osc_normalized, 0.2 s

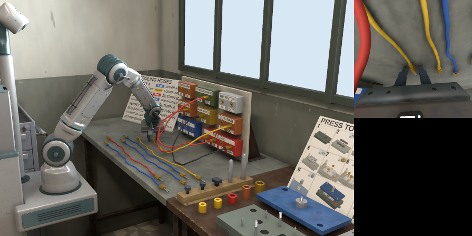R 581 190 16, 25 47 -85, -88 48 0, 29. Base. Camera -266 -1459 611, 50 83 -25, 86 -51 0

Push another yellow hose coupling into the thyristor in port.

[0.000, 0.000, 0.000, 0.000, 0.000, 0.000, 0.99, 0.000, 0.000, 0.000]
